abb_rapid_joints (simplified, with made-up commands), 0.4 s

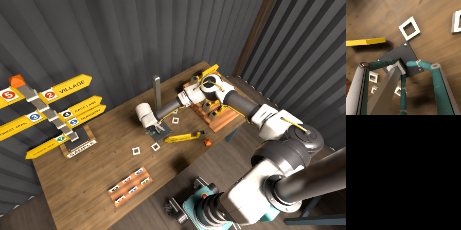R joints 83 4 -118 76 83 -72 47, 588 9 39, 0 -21 -98, 87 49 -10, 39, tips 0 -31 199, 15 9 197, -26 15 199. Torso joints 351. Base. Camera 102 274 1104, 41 -34 -84, -60 -80 3
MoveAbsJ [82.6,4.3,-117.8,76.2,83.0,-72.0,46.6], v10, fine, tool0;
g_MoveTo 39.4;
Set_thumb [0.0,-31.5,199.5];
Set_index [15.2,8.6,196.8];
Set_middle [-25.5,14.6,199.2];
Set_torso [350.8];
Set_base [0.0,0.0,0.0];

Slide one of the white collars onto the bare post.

g_MoveTo 47.1;
Set_thumb [0.0,-36.1,199.6];
Set_index [21.2,11.9,197.3];
Set_middle [-30.1,16.9,199.3];
Set_base [0.0,-0.1,0.0];
